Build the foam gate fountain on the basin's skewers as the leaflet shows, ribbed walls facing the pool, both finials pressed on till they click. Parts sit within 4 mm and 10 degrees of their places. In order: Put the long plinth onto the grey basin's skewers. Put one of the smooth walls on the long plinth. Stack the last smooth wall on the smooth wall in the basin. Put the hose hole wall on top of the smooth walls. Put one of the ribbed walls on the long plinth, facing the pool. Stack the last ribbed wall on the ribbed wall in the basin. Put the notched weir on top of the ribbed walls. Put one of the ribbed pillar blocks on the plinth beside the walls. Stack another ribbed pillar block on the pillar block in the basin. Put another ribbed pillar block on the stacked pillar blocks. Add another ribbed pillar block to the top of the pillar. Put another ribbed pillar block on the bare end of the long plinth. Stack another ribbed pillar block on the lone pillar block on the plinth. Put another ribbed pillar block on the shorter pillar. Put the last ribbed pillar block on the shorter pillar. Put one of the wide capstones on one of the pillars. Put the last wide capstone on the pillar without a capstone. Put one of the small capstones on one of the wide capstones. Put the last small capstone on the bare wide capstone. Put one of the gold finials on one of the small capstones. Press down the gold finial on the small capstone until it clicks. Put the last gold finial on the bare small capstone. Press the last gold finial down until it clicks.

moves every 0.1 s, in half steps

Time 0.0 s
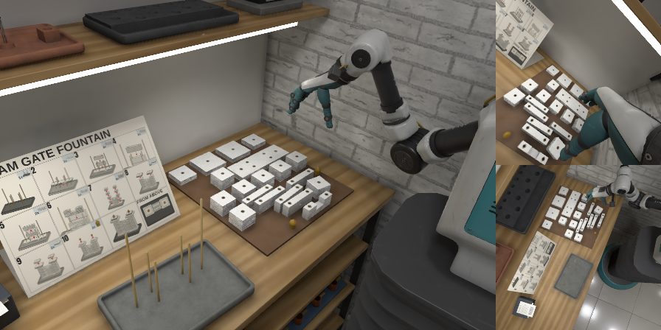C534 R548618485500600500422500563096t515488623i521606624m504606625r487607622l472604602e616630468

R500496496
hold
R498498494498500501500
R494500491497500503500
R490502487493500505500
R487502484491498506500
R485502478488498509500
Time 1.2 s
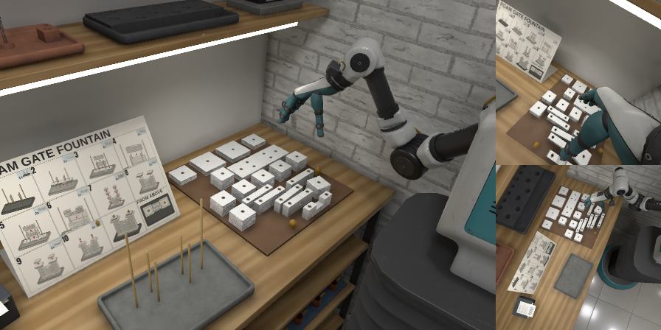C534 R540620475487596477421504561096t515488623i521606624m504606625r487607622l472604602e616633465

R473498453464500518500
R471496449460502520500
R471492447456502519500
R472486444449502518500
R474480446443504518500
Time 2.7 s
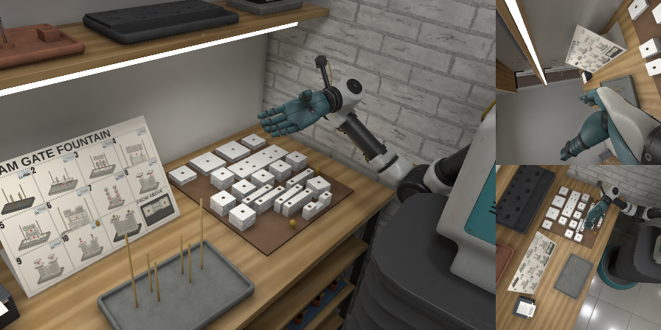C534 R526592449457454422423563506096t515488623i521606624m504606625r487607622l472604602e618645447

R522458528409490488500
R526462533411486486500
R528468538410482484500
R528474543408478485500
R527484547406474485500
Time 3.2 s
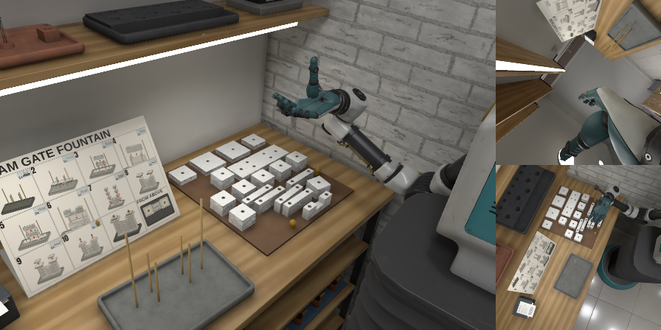C534 R532582461454416471436554446096t515488623i521606624m504606625r487607622l472604602e623648443

R527490552404470486500
R526498554405466488500
R526504554406464490500
R526512554406460490500
R524518557405456492500
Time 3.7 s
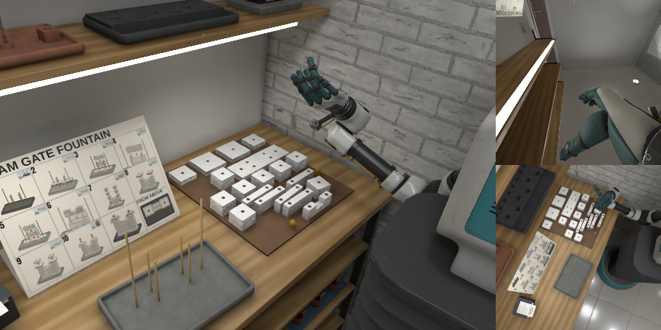C534 R538583478441423527465494407096t515488623i521606624m504606625r487607622l472604602e627650439

R516524569402458496500
R494528595404474497500
R470526615418496493500
R454524623435516487500
R451526620444524483500
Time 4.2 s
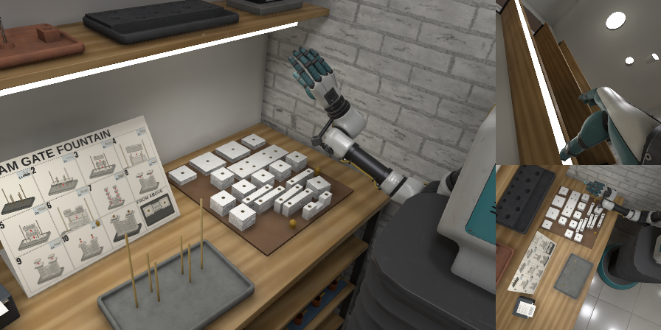C534 R534592505431462562476431432096t515488623i521606624m504606625r487607622l472604602e624650439

R456530612448524482500
R461536603448524482500
R466540593448522484500
R468544583450520483500
R471546574450518481500
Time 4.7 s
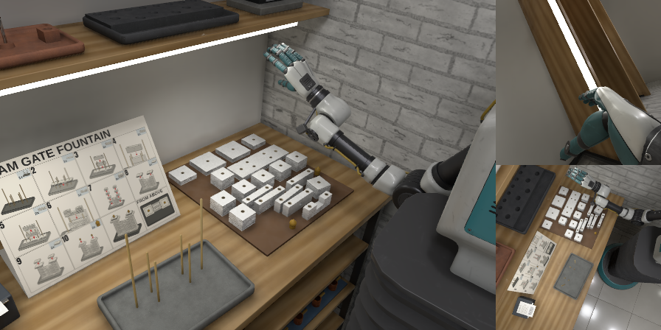C534 R524604533442507581455414475096t515488623i521606624m504606625r487607622l472604602e613645444

R475548563450516483500
R478550554450516483500
R478550543452514482500
R480546531454512481500
R483546522457512483500
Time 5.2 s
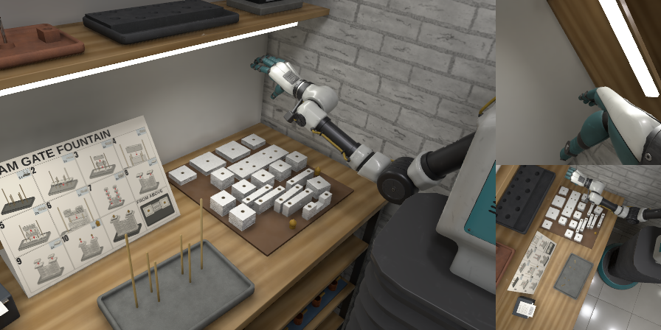C534 R519620546456550575442421518096t515488623i521606624m504606625r487607622l472604602e603639449

R486544514457510483500
R487542505459508484500
R488536498459508484500
R492536490462506485500
R493530488464506484500
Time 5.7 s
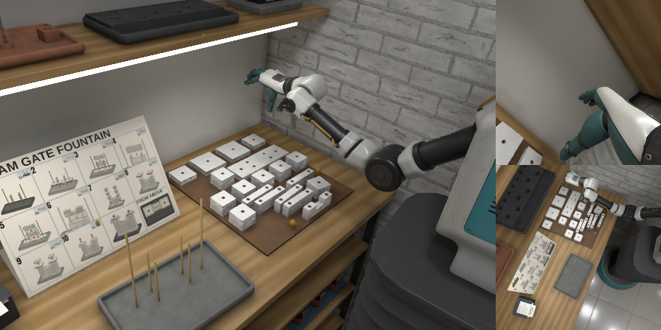C534 R516633547470579553434443548096t515488623i521606624m504606625r487607622l472604602e595633452

R495528483466504485500
R495520481466504485500
R498518477469504486500
R497516475471504486500
R498514473473502487500
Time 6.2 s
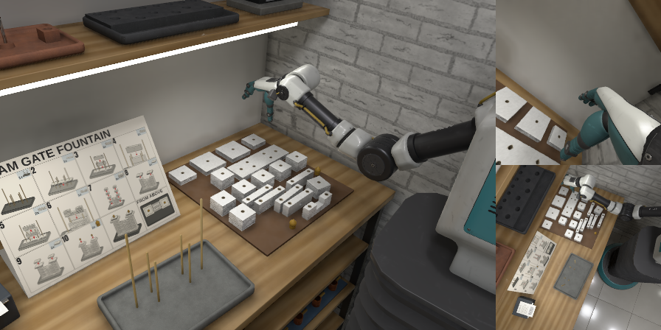C534 R515641541484594529430468564096t515488623i521606624m504606625r487607622l472604602e589627454

R499508475476502488500
R501506476479502489500
R501504476481502490500
R503502475481500490500
R502500478484500491500
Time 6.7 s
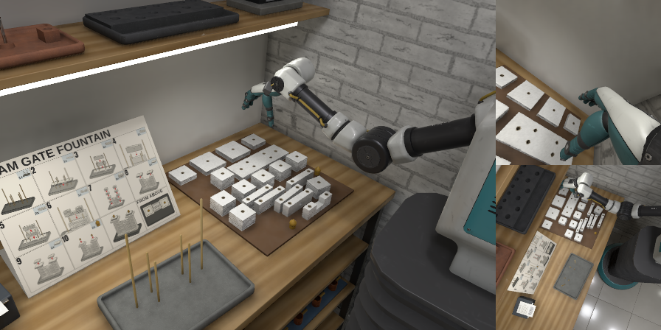C534 R516644535494599510429488569096t515488623i521606624m504606625r487607622l472604602e586622456

R502498482486500492500
R502498482489500494500
R500496485491500495500
R501498487494500496500
hold
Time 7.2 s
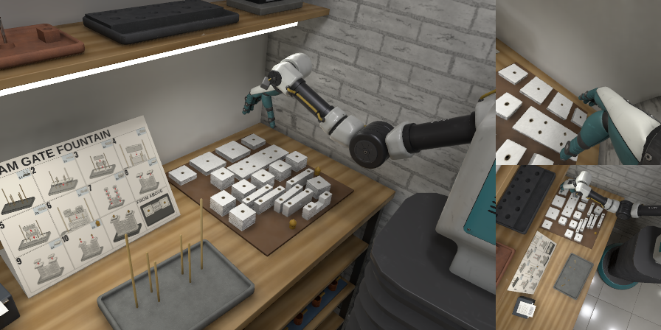C534 R517644531499600501428499570096t515488623i521606624m504606625r487607622l472604602e584620456

R502496493497500499500
hold
hold
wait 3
R500494496
R500492496
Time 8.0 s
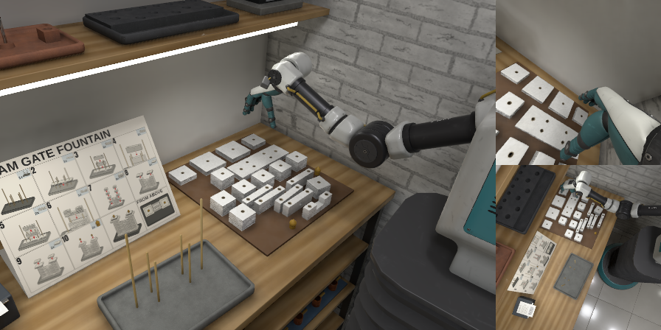C534 R517644530500600500428500570096t515488623i521606624m504606625r487607622l472604602e584619456

hold
hold
hold
R500522496t500505501i500495501m500495500r500495500l500497502
R500548496
R500574496t500505501i500493501m500495500r500495500l500497502
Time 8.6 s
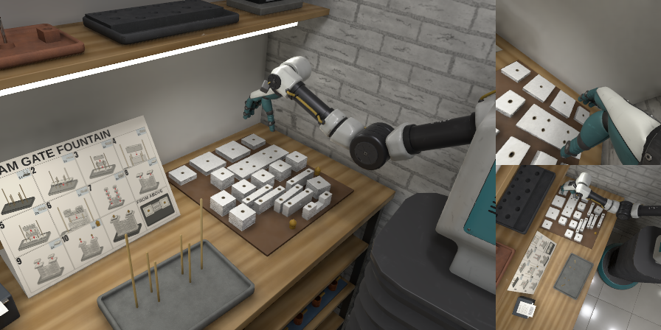C534 R517647530500600500428500570096t515491624i521602625m504604625r488604622l472603603e584621456

R499582498t500505500m500495500r500495500l500496502
R500590496t500505501i500499500m500499500
R500582496t500514502i500495501m500497500
R500564496t500504501i500499500
R501544497t500509501i500495501m500496500
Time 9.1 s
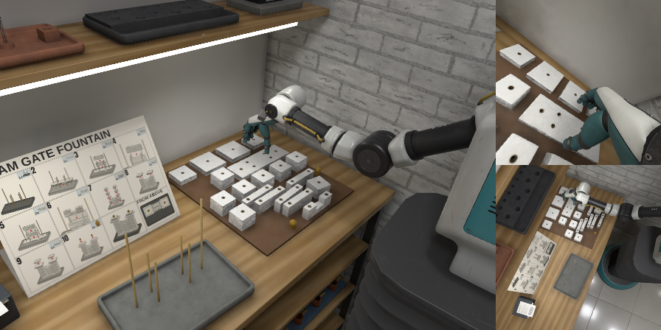C534 R517670530500600499428501570078t515504626i521595626m504598625r488598622l472598606e587625454

R501522497t500493499i500503499m500499500
Ri500502499
hold
hold
hold
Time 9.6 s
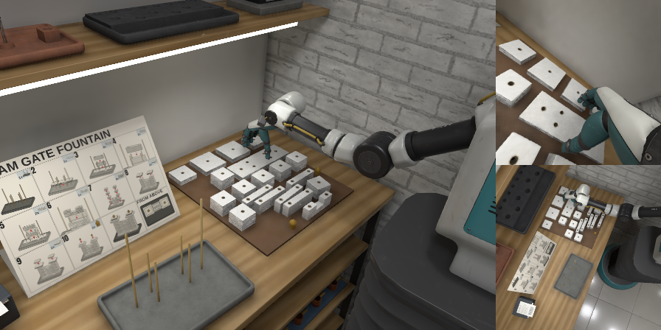C534 R517673530500600500428500570085t515497625i521597625m504597625r488598622l472598606e587625453

R501510497
R501522497
R501532497
R499532498
R501532497
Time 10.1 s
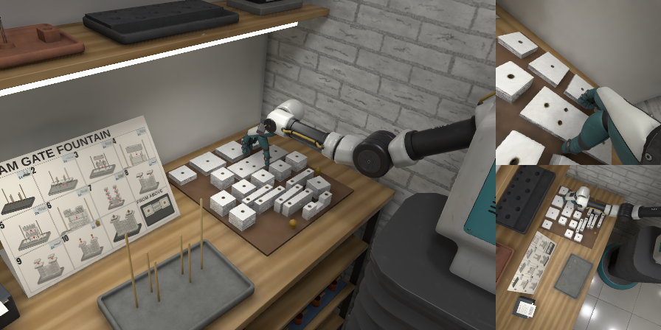C534 R517681530500600500428500570085t515497625i521597625m504597625r488598622l472598606e586625454

R501530497
R501524497
R501518497
R501508497
hold
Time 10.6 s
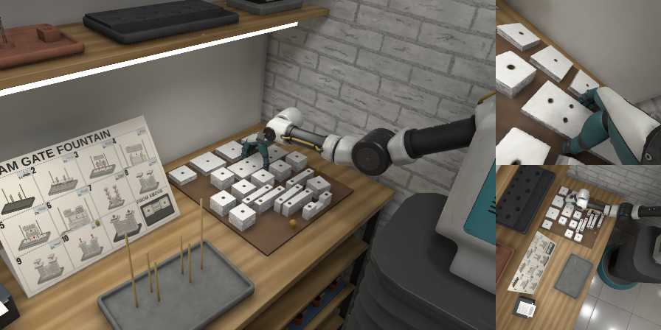C534 R517686530500600500428500570085t515497625i521597625m504597625r488598622l472598606e586623454

hold
Rt500504499i500493500m500494500r500494500l500498501
Rt500510499i500487500m500488500r500488500l501493503
Rt500510499i500487500m500488500r500488500l501493503
Rt500503500i500499500r500488500l501491502
Rt500510501i500498500m500501500r500500499
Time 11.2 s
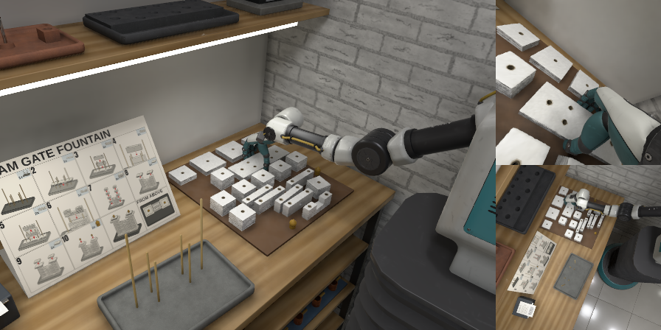C534 R517686530500600500428500570072t516500624i521587625m504587625r487586622l473590609e586623454

Rt500519501i500494501m500501500r500500499
Rt499526499i500490500m500499499r500499500
Rt499522499m500495499
Ri500487499m500493499l499499500
R500486496
